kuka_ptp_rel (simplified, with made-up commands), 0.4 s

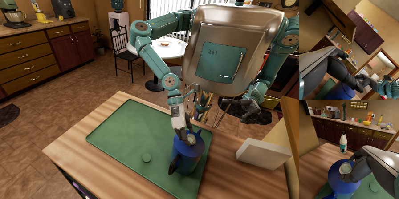R joints 86 29 -113 92 -139 27 -73, 526 -24 200, -5 56 -83, 100 5 -3, 31, tips 15 15 125, 16 78 126, 6 44 74. L joints -24 10 -15 125 30 0 61, 384 102 286, 57 -82 8, -81 -57 -12, 96, tips 15 12 123, 21 -106 124, 4 -106 125. Torso joints 527. Camera 900 -31 656, -70 -32 -63, -44 90 3

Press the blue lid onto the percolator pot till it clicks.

R: PTP_REL {A1 6.85, A2 3.53, A3 -2.11, A4 4.36, A5 7.32, A6 -0.08, A7 -3.70}
R: GRIP(50.8)
R: SET_thumb({thumb_x 0.9, thumb_y -15.8, thumb_z 0.0})
R: SET_index({index_x -0.4, index_y 14.2, index_z 0.0})
